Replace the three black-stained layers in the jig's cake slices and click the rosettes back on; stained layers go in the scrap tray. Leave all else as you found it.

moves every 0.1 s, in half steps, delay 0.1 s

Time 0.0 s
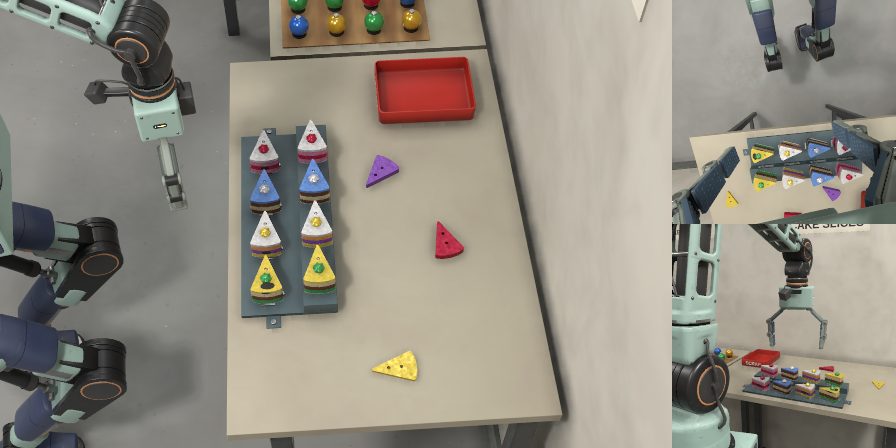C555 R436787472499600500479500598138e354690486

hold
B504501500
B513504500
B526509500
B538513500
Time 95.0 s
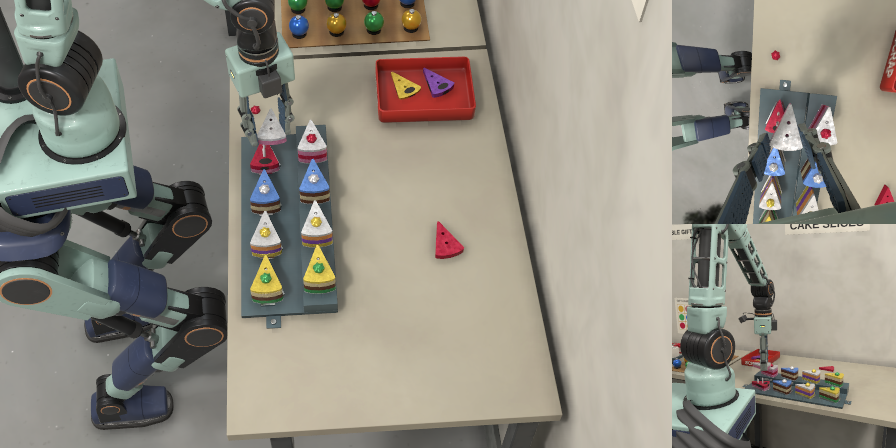C555 R470816518500600500592500540047e402690516

R595496521
R596502523
R598506522e580530491
R594522519
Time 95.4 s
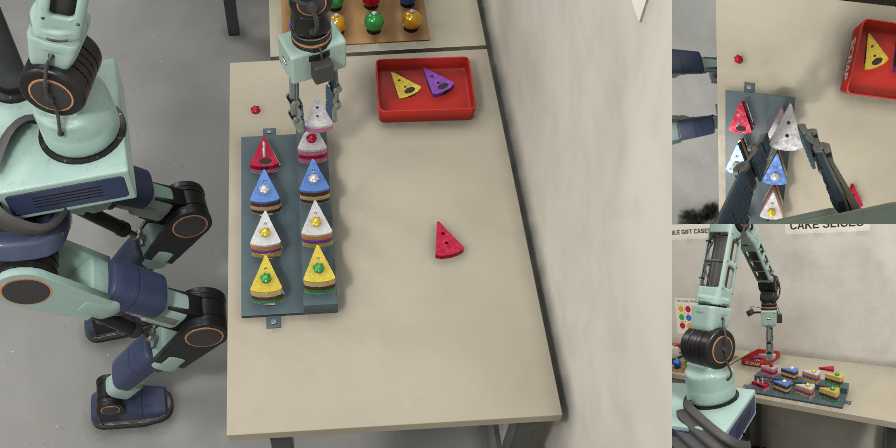C555 R490814522499600500591501540047e419695514

R584538518
R559564514
R532580507
R513578502
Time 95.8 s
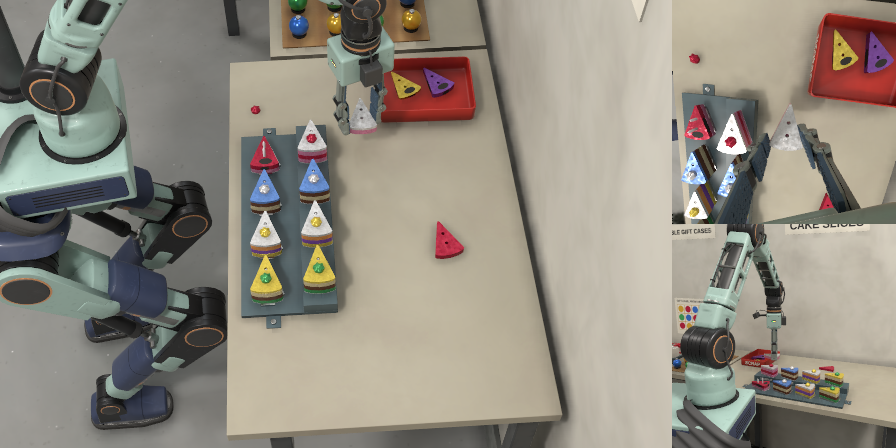C555 R508822526499600500592501540047e437704513

R501562502
R497542499
R499526498
R500514500
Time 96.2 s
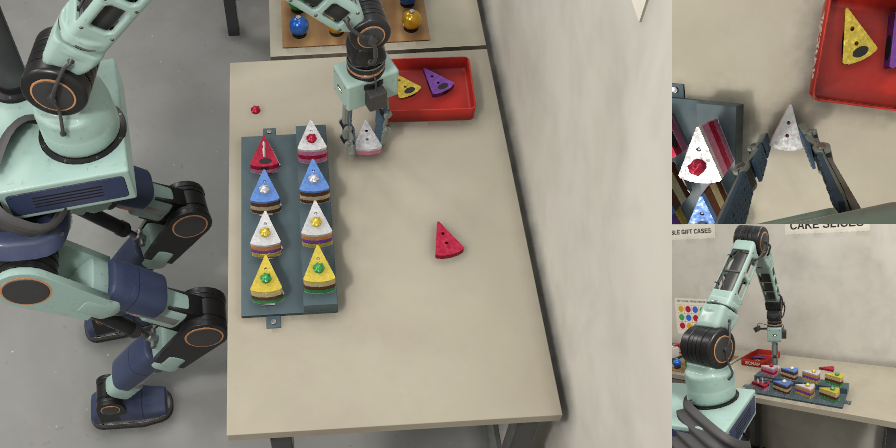C555 R510836526500600500591500540047e445709514

R498510501
hold
hold
R500502500500500500514
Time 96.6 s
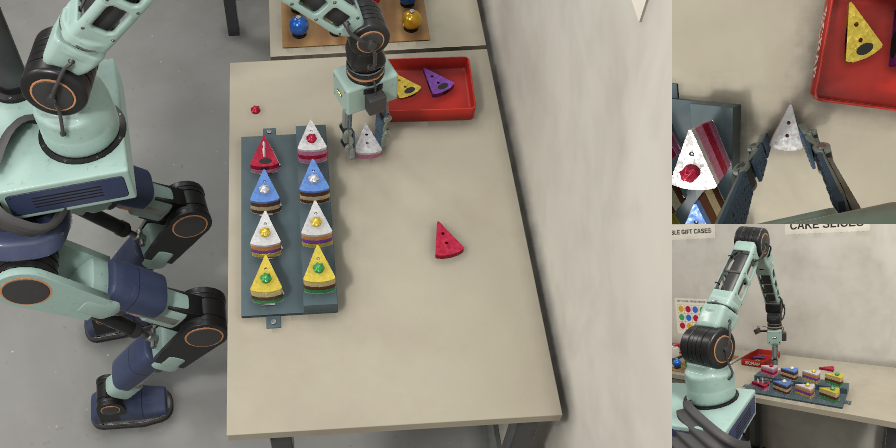C555 R510838526500600500592500540047e445710514

R500500500
hold
hold
hold
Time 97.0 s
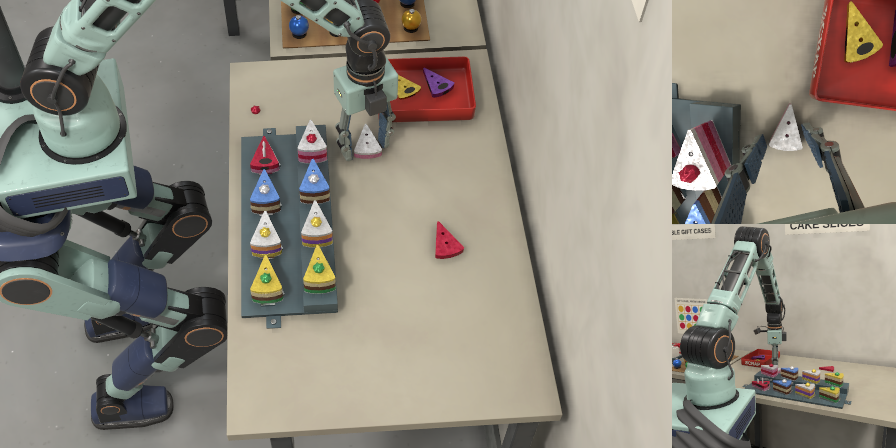C555 R510838526500600500592500540061e445710514

R500494500
R500486500
R500480500
R500472500
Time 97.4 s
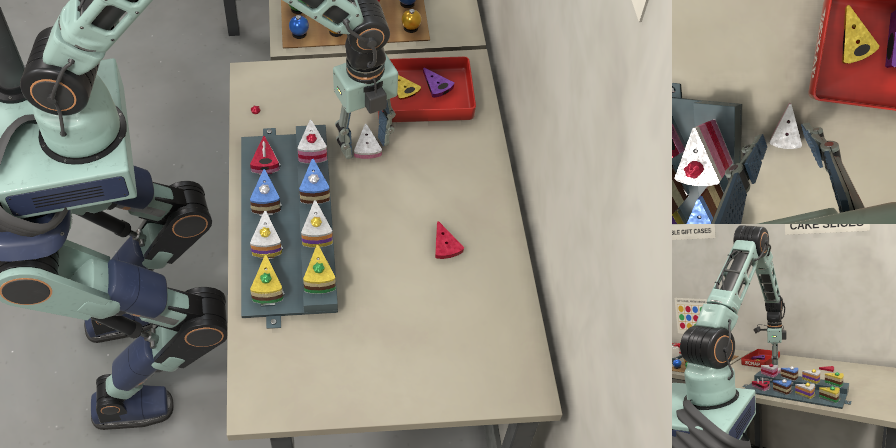C555 R510836526500600500592500540061e445709514

R500454500
R495436499
R476426495
R455428489
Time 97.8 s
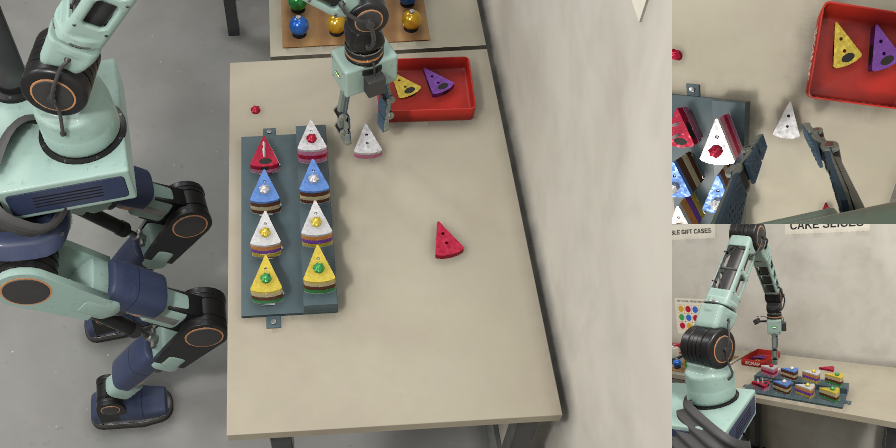C555 R509825526500600500591500540061e439705514

R433448484
R416472482
R407488480
R402496478
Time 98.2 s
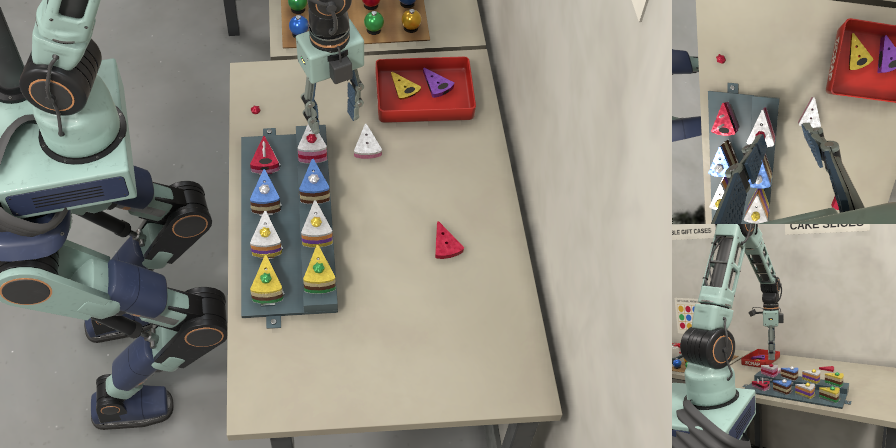C555 R493815523501600500592499540061e423696514

R405502479
R407506480
R415514480
R425524483
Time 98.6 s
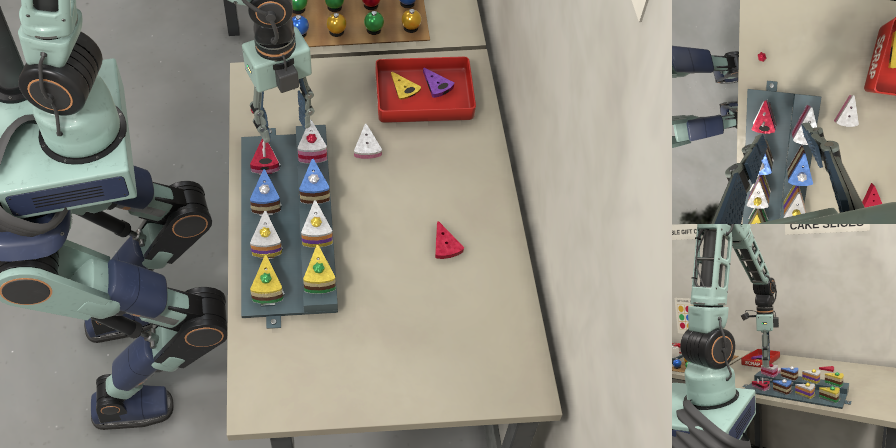C555 R472816519501600500592499540061e405691515

R452530489
R474530494
R493518500
hold
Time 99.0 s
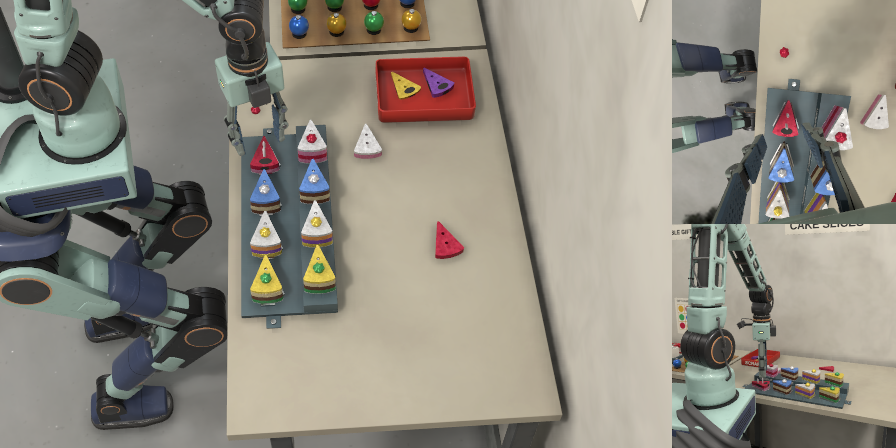C555 R463822517500600500592500540061e400690516

R500500500
hold
R502502499
R502514499
R501528497
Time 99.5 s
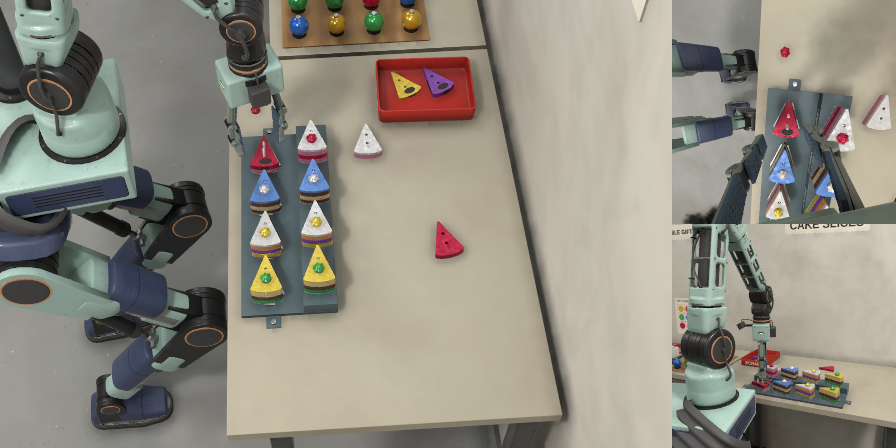C555 R463822517500600500592500540061e401690516

R499534498
R498536501
R498532501
R500528500
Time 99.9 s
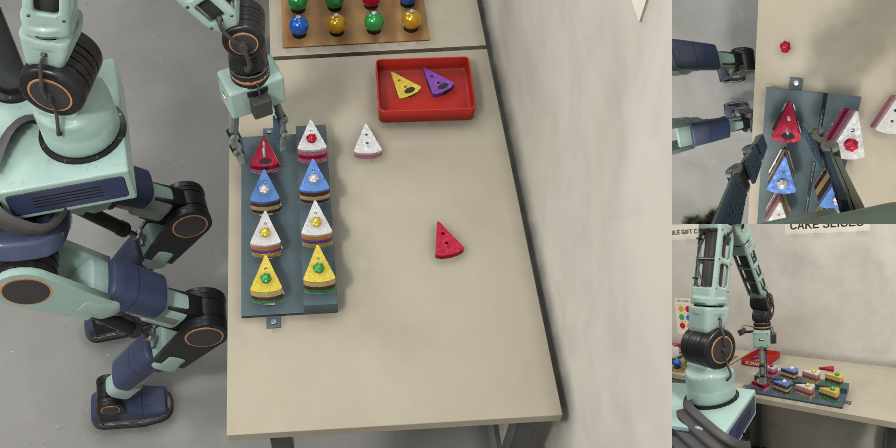C555 R463829516500600500592500540061e407691515

R502518499
hold
R500500500
R500500500500500500482
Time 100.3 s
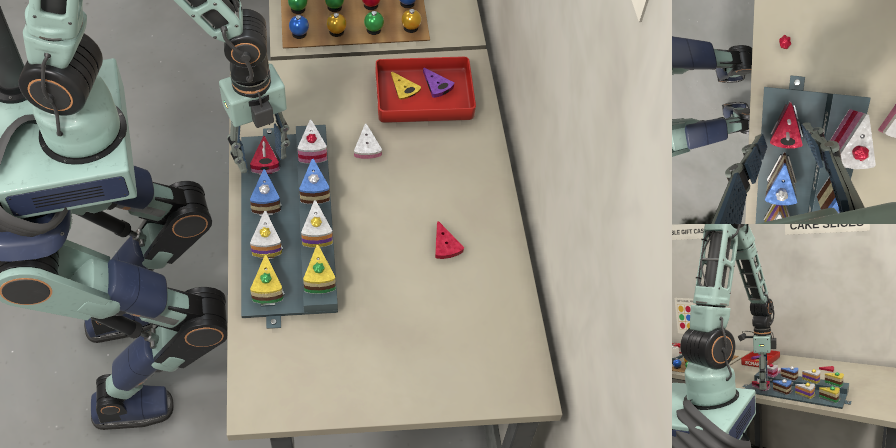C555 R463833516500600500591500540061e411692514

hold
hold
hold
hold
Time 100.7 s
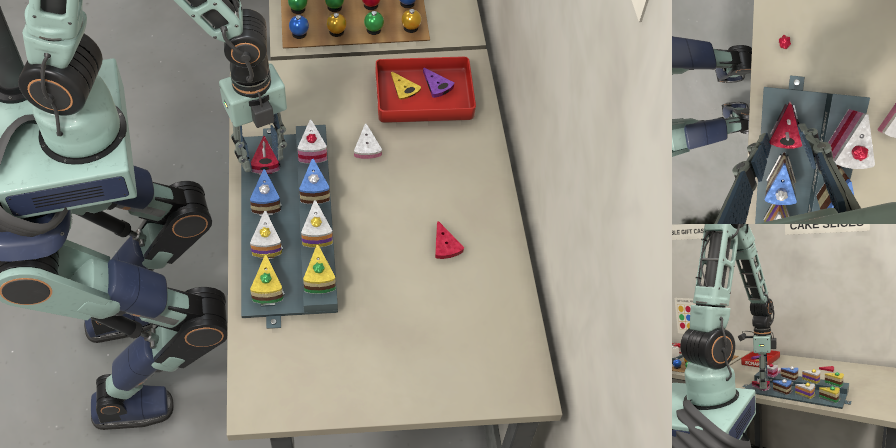C555 R463833516500600500591500540047e411692514

hold
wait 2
R498486501
R498470501
R498456501
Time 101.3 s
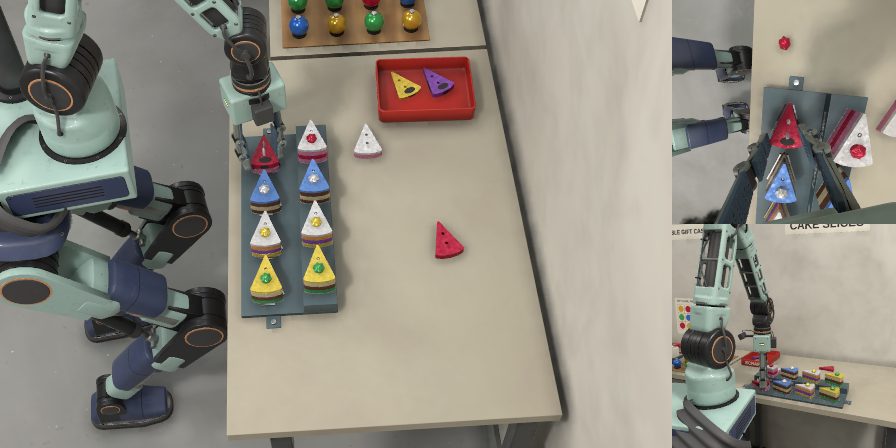C555 R463831516500600500592500540047e410692514

R500452500
R513442506
R532440516500504500500
R558456529500506500500
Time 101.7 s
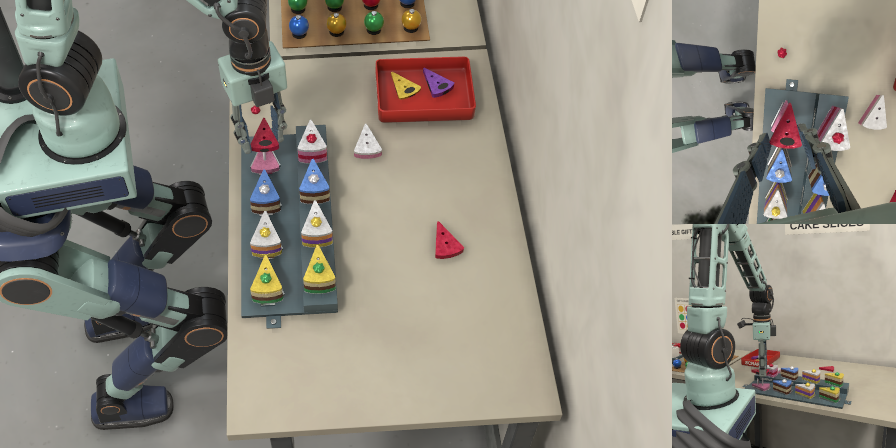C555 R465820517500600500592500540047e401690516

R581470541500508500500
R593488545500510500500e576516491
R594498547502510499500
R596500546502510499500
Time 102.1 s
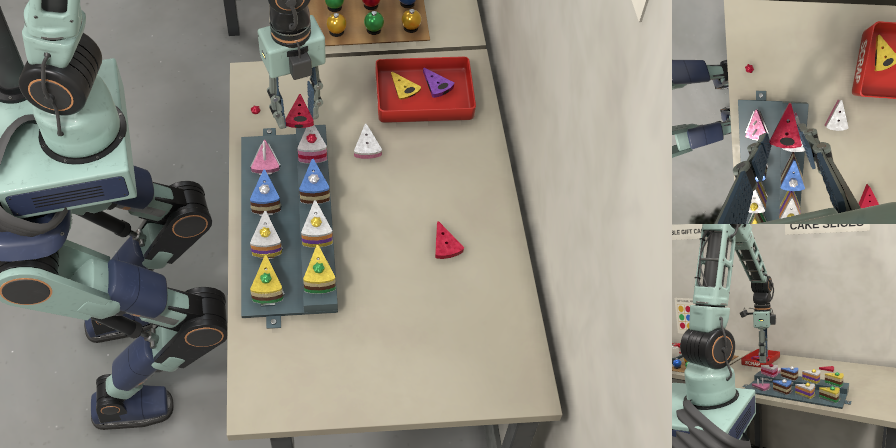C555 R483814526499600499594501534047e410692515

R593500548501508497500
R592500546501508497500
R593502545501510497500
R594502547501510497500
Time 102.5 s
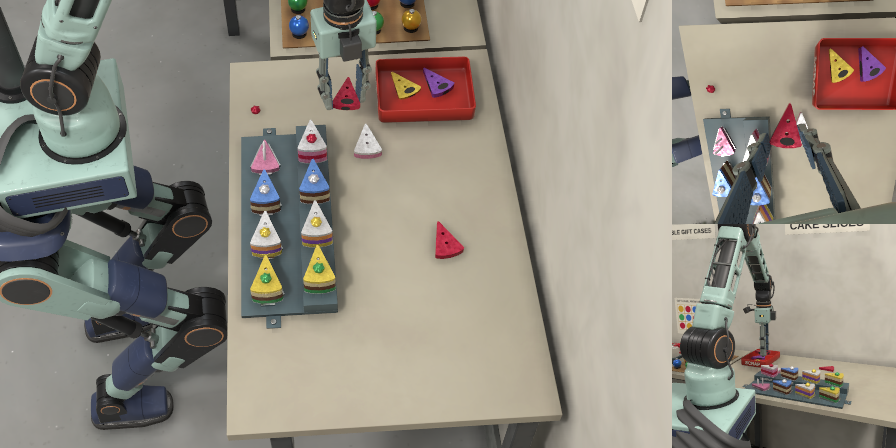C555 R503814536499600500596501527047e428699516

R593502545501510497500
R593504545501510497500
R592510546502510499500
R581526541501508497500
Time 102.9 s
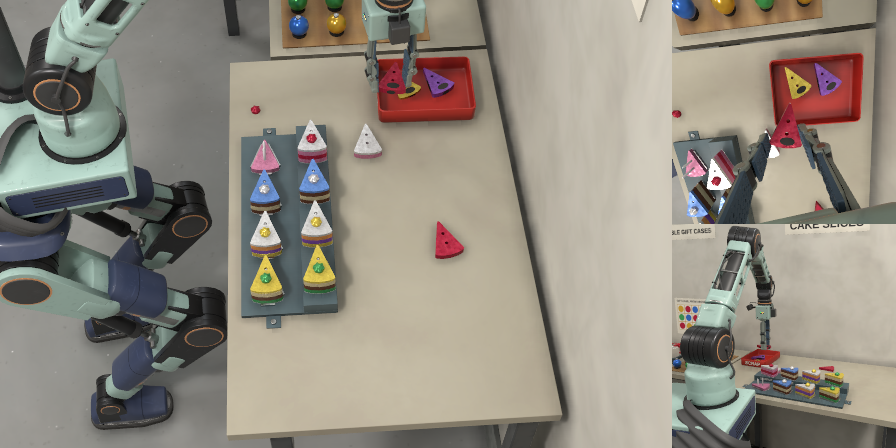C555 R523815545499600500598501520047e445709521

R567544533501506497500
R542548520e540546509
R518540508e521526500
R504520500e506506499
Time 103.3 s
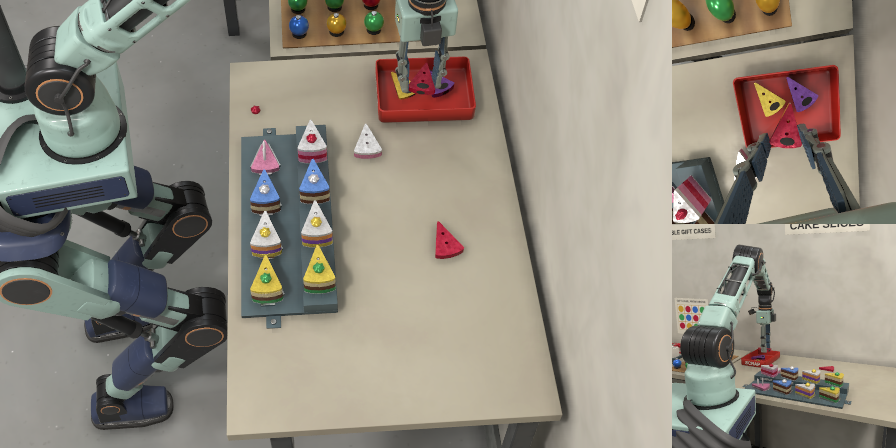C555 R535823551499600500599501516047e457722525

Re502500499
R498500501
hold
R500502500
R500516500500502500500
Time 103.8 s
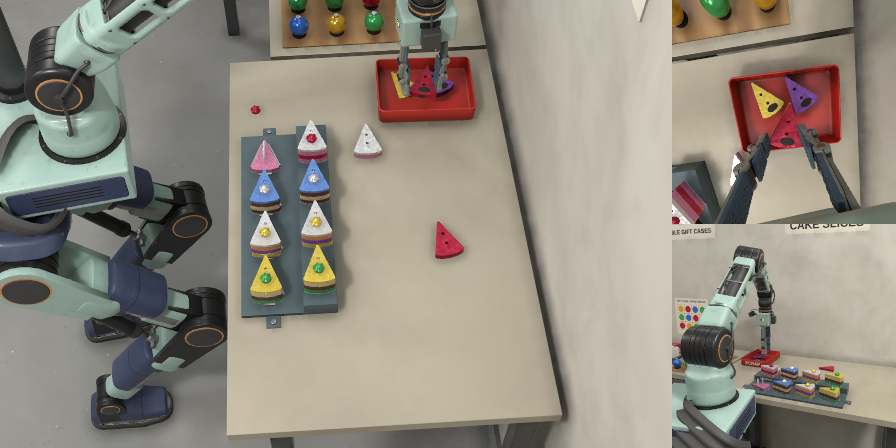C555 R536825551500600500599500516047e458723525

R500532500
R498542501
R500544500
R500540500
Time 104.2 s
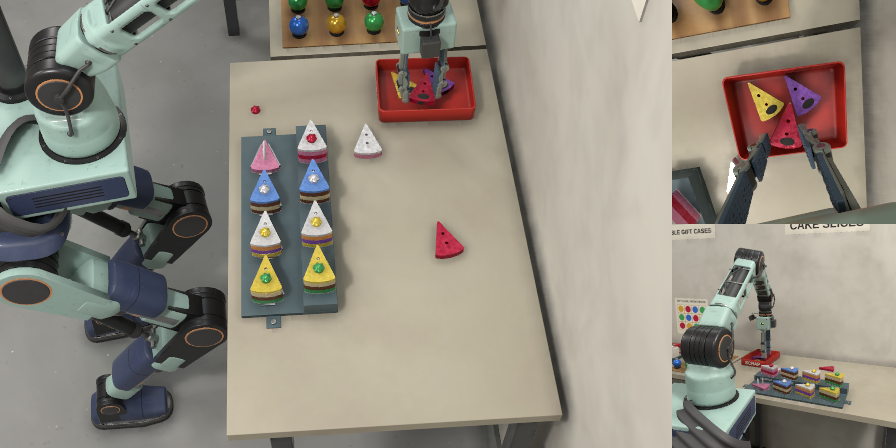C555 R536831552500600500599500515047e460725525

R500528500
R500514500
hold
hold
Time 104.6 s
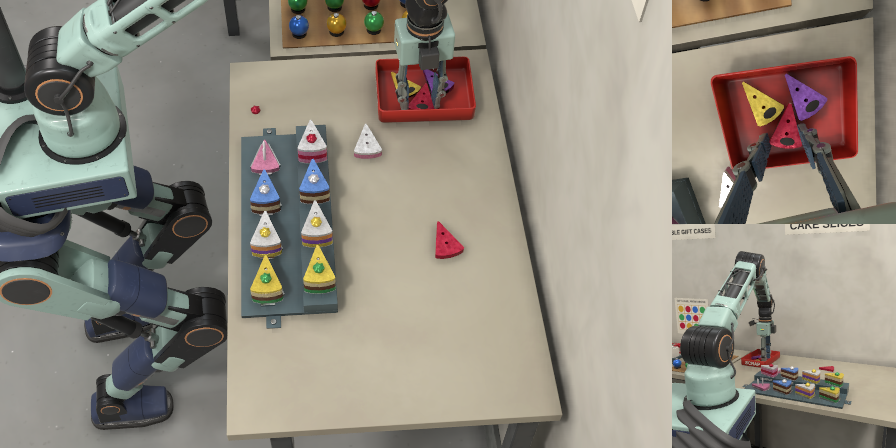C555 R536837552500600500599500515047e461727526

R499502498500500500511
R499500498
hold
hold
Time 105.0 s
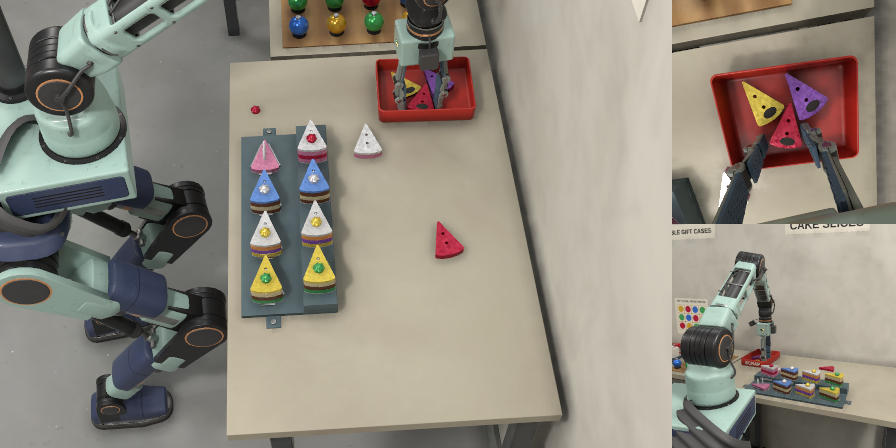C555 R536837551500600500599500515058e461727526

hold
R500486500
R500474500
R501462502
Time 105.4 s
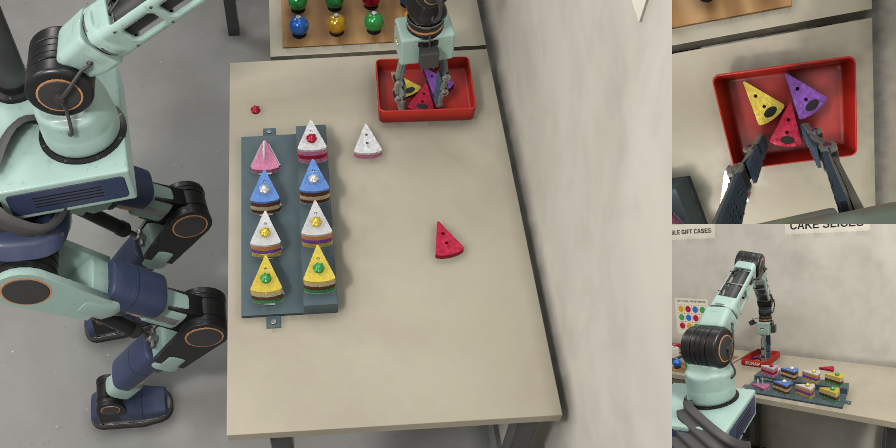C555 R536835551500600500599500515058e461727526

R502456499
R502448483498496501500
R504446463500494500500
R508458433500490500500
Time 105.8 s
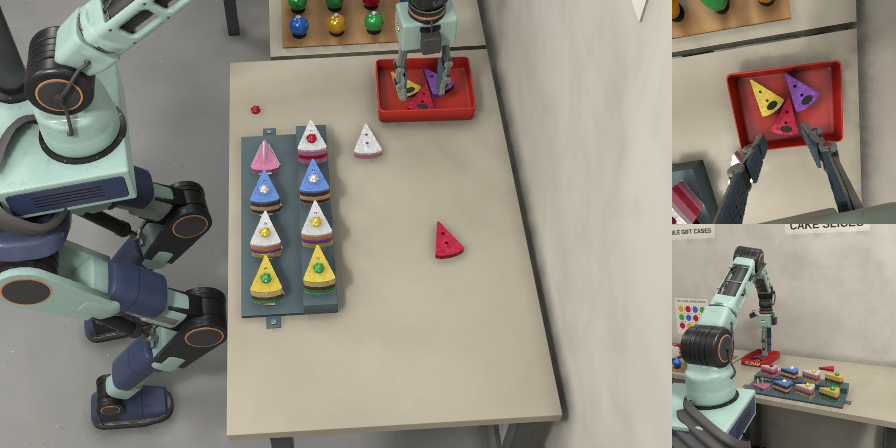C555 R536825549500600500599500517058e458723525

R509476412500486500503
R510490402500484500500e500496444
R510496402500482500500
R512500396498482501500
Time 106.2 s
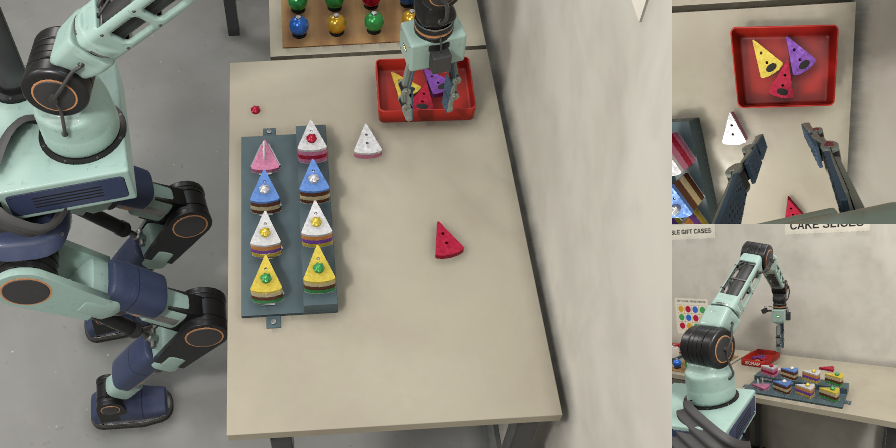C555 R538820530501600500596499527061e456720516

R513500398498484501500
R509500400500484500500
R509500400500484500500
R511500399500484500500
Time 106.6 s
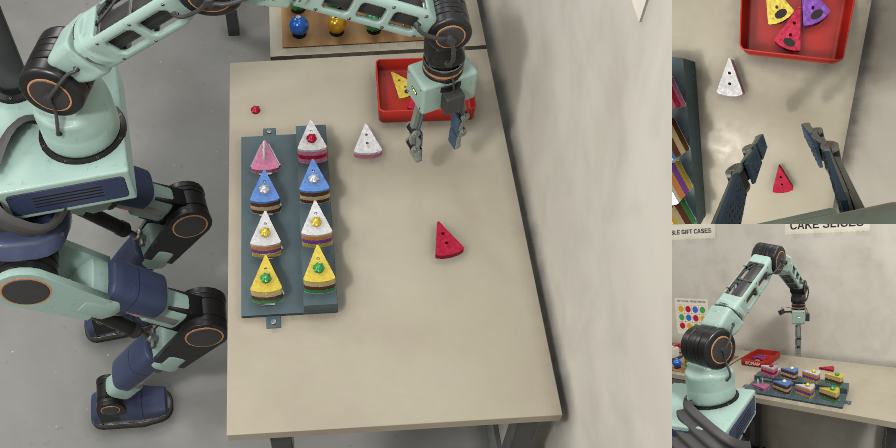C555 R539820508500600501592500539061e456721505

R512502396498482501500
R509504400498482501500
R511506399497484499500
R508520410499486498500e510530453
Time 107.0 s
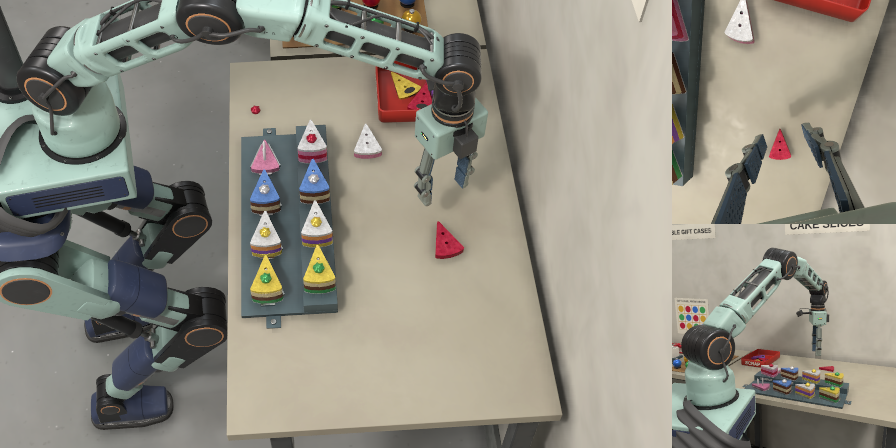C555 R542820486500600500586500551061e458726495

R509532423500488500500e510536457
R506538450500492500500e512530472
R502534480
R501520495
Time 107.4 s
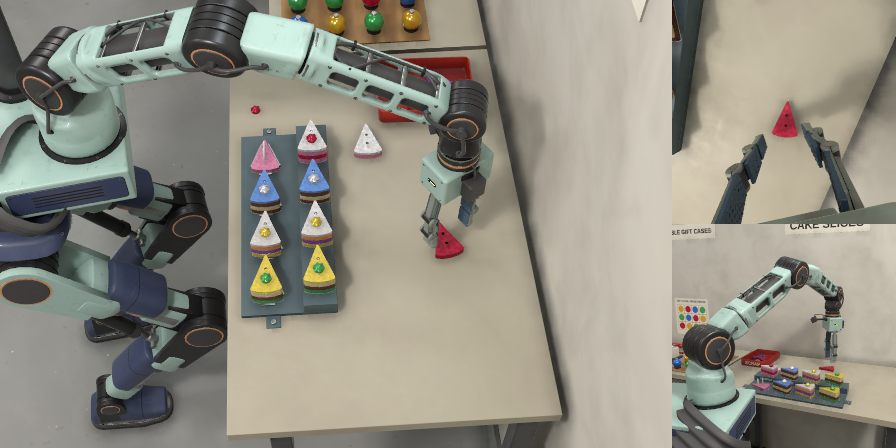C555 R543827472500600501582500558061e460733487

hold
hold
R499500503
R499502503
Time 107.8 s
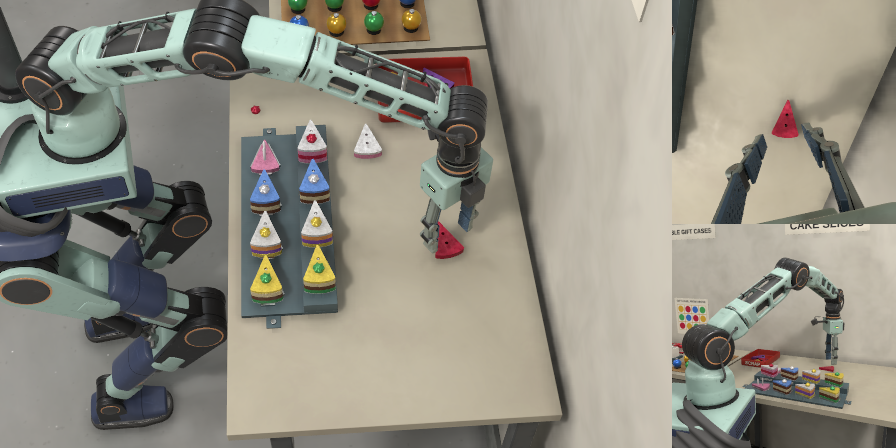C555 R543828472500600500582500558061e460734486

R498510501500498500500
R498520501
R498530501
R498534501
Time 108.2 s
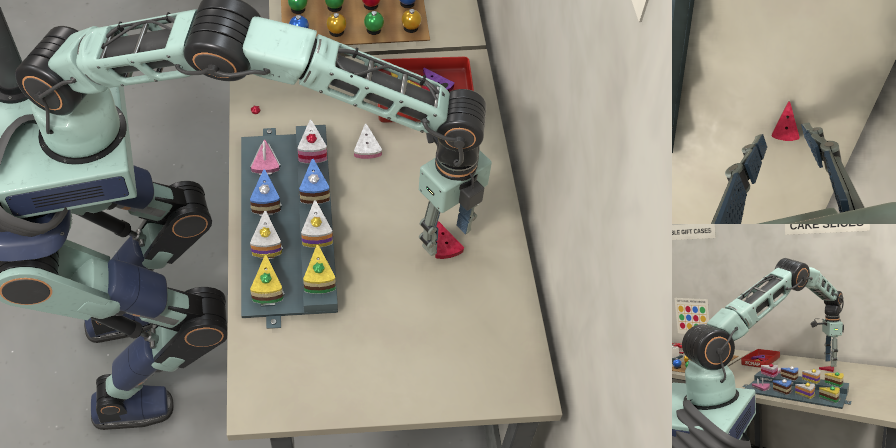C555 R543831472500600500581500558061e460734486

R498530501
R500522500
R500512500
R500506500
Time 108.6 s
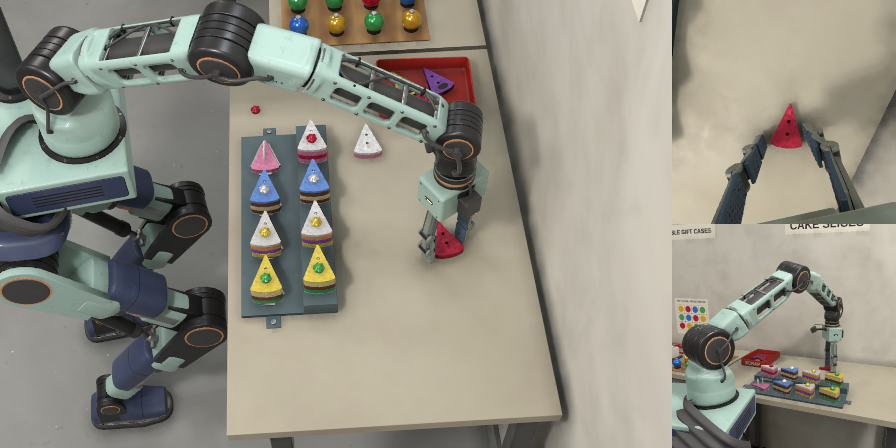C555 R543837472500600500581500558061e462736486

hold
hold
R500500500500500500482
hold
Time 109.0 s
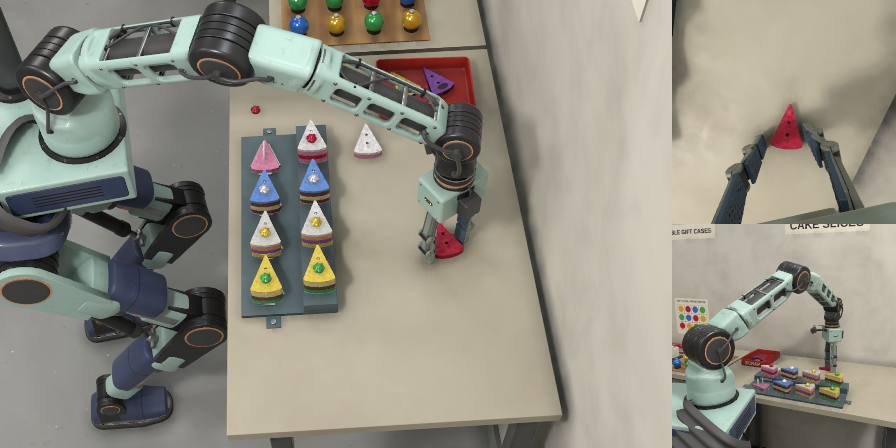C555 R542838472500600500581500558061e462737486

hold
hold
hold
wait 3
R500494500
